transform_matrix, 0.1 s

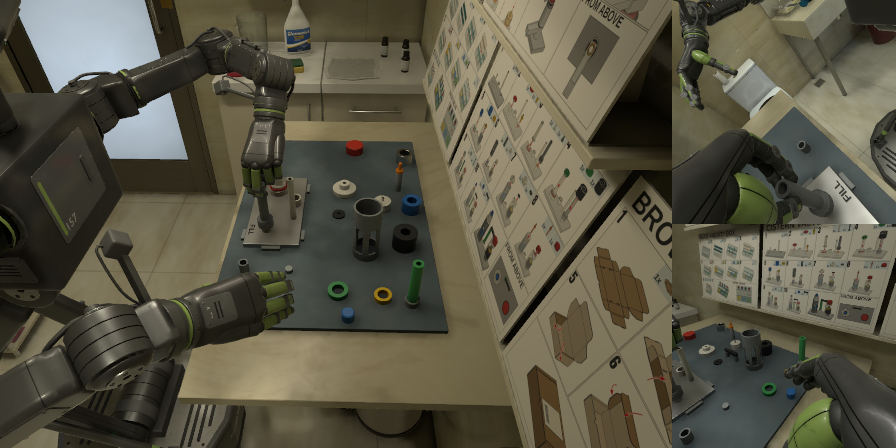R 440 -219 181, -7 64 -76, 94 30 16, 96, tips 15 -12 123, 21 106 124, 4 106 125, -13 107 122, -28 104 102. L 415 88 137, 1 0 -100, 17 99 0, 9, tips 17 -34 124, 24 -59 125, 6 -57 125, -11 -43 56, -22 -42 51. Base. Camera 585 -615 674, -2 74 -67, 100 2 0
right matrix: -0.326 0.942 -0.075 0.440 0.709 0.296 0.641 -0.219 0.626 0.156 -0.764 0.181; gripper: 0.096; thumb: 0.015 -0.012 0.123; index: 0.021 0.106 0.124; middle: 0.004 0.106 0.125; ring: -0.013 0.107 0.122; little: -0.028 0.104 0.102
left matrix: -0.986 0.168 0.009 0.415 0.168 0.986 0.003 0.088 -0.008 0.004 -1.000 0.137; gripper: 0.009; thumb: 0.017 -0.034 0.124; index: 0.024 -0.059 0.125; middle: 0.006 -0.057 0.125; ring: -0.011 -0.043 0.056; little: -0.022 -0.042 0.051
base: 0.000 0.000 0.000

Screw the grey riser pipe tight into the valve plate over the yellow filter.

right matrix: -0.326 0.942 -0.075 0.440 0.708 0.296 0.641 -0.219 0.626 0.156 -0.764 0.181
left matrix: -0.958 0.287 -0.005 0.413 0.287 0.958 0.005 0.088 0.006 0.003 -1.000 0.137; gripper: 0.000; thumb: 0.009 -0.056 0.115; index: 0.021 -0.046 0.120; middle: 0.005 -0.049 0.120
